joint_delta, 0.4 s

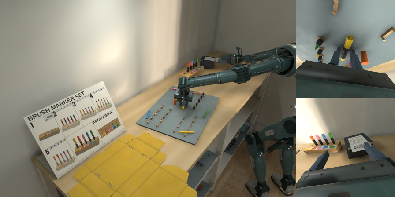R joints 78 -10 -112 43 -54 -14 -28, 661 209 109, 67 72 -18, 74 -68 0, 110. L joints 97 101 -123 49 132 -72 -99, 227 729 26, 34 -24 -91, 58 82 0, 30. Torso joints 354. Base. Camera -836 1265 795, 82 -23 -53, -27 -96 0

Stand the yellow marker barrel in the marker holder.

L500499499498502498499470 B500500500
